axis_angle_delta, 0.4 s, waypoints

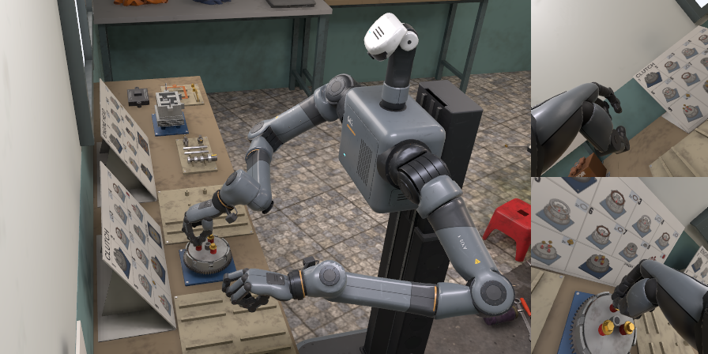R 558 -36 98, 7 0 -100, 91 -40 7, 0, tips 16 41 122, 24 49 124, 6 56 125, -14 43 56. L 529 307 198, 64 -12 -76, -74 14 -66, 13, tips 17 -26 108, 26 -67 110, 6 -44 75, -13 -40 67. Base. Camera 731 1221 1154, -23 -80 -55, -97 25 4

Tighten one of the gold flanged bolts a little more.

right position: -0.4 -0.4 -0.7; rotation: -0.13 0.95 -0.29 1.6; gripper: 0.3; thumb: -0.2 -0.6 -0.1; index: 0.0 0.6 0.1; middle: 0.0 0.2 -0.1; ring: 0.0 0.0 0.1
left position: 0.0 0.0 0.0; thumb: 0.0 0.0 0.0; index: 0.0 0.0 0.0; middle: 0.0 0.0 0.0; ring: 0.0 0.0 -0.1
base: 0.0 0.0 0.0
